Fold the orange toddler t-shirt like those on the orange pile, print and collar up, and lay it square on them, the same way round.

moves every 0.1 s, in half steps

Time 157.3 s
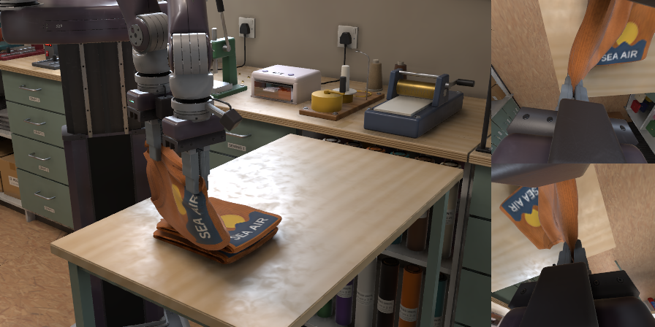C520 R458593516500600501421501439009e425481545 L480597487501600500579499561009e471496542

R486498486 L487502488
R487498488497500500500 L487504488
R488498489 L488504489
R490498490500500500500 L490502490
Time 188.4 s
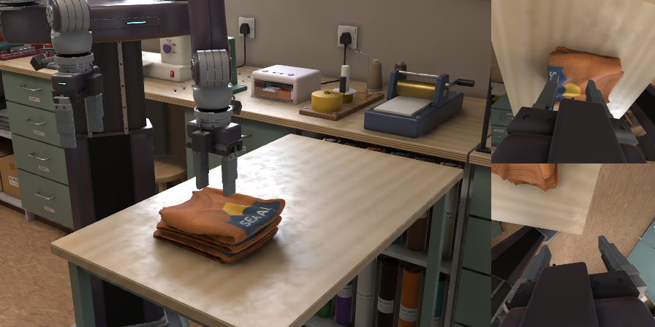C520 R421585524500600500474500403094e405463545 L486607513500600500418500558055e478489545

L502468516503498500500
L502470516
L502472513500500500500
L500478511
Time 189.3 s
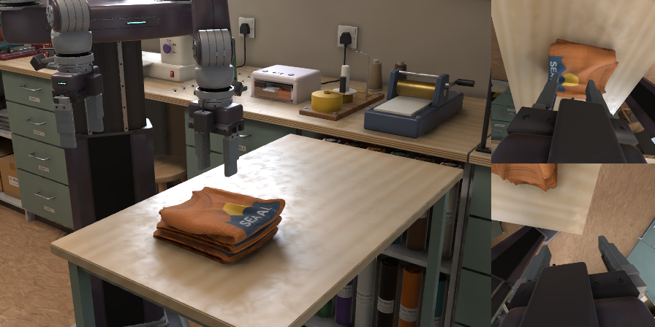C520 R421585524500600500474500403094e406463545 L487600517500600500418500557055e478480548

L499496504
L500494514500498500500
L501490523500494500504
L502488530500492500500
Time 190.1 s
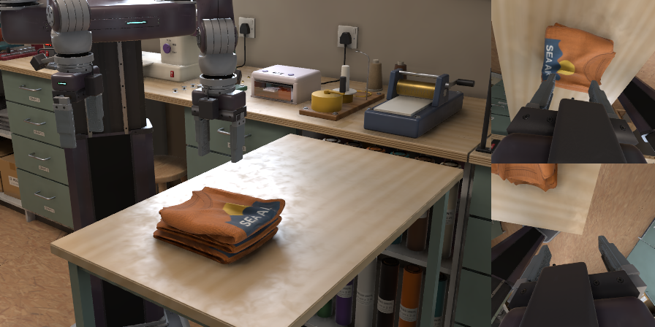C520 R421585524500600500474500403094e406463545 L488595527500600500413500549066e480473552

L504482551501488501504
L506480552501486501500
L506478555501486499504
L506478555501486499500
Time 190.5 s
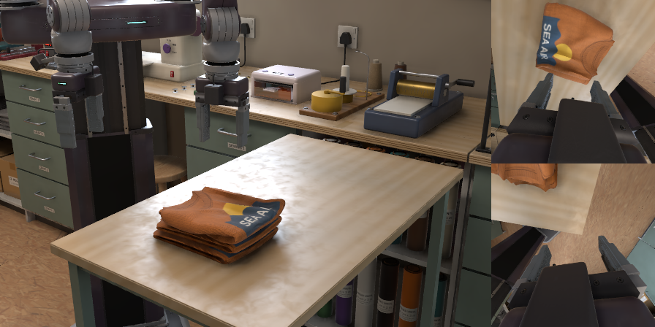C520 R421585524500600500474500403094e406463545 L489591538500600500408500540074e482466556

L504478556500486500504
L504478556500486500500
L506480558501486501504
L507480556501486501500
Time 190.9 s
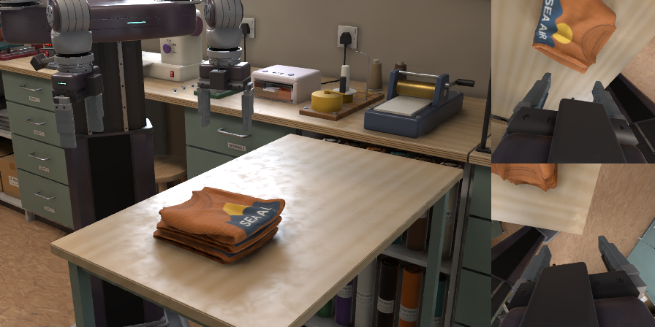C520 R421585524500600500474500403094e406463545 L490587551500600500405500530082e485460562

L506480555500486500504
L504480554500486500500
L503480552500488500503
L503482549501488501500
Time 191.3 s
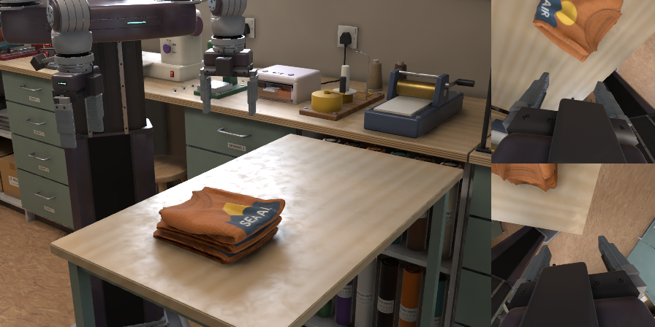C520 R421585524500600500474500403094e406463545 L492582562500600500402500520089e487455568

L503484547501488501503
L501484542500490500500
L504484537500492500500
L502486532500492500500
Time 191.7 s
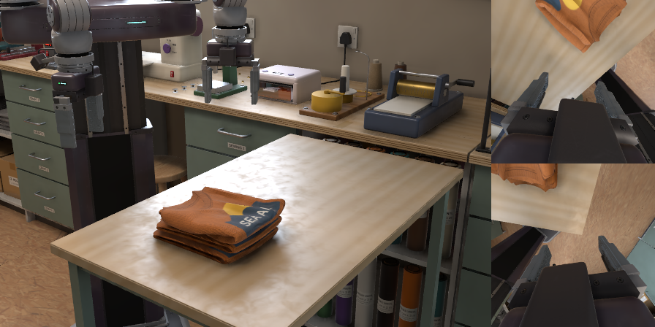C520 R421585524500600500474500403094e406463545 L492579571500600500401500512092e490452574

L501490525500494500500
L499494516501496499500e504496501
Le501500496
hold
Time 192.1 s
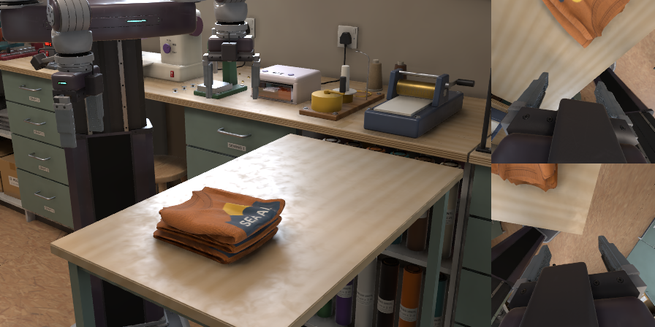C520 R421585524500600500474500403094e406463545 L493578574500600500400500509092e491451575

hold
hold
hold
hold
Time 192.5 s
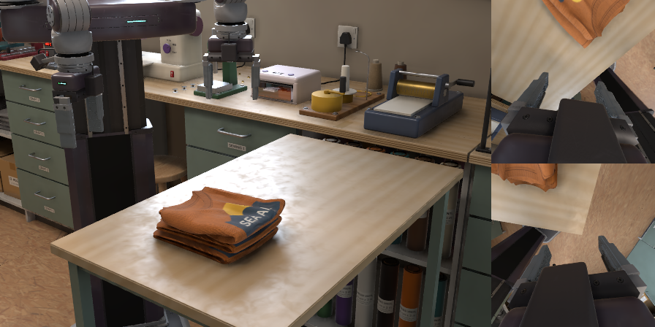C520 R421585524500600500474500403094e406463545 L492578574500600500400500509092e491451575

hold
hold
hold
hold
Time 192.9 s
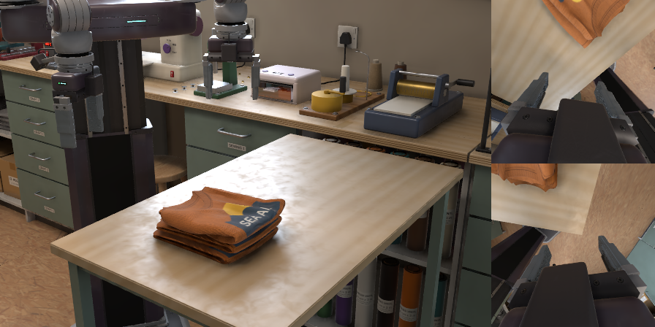C520 R421585524500600500474500403094e406463545 L492578574500600500400500509092e491451575

done
